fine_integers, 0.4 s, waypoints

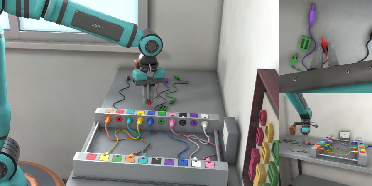R 608 157 41, 0 0 -100, -93 -37 0, 12. Camera 712 -1121 651, -10 91 -41, 99 11 0
60824,15698,4135,25997,-17596,-55,1232

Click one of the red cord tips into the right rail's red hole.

58155,8967,10386,25150,-18820,-57,32
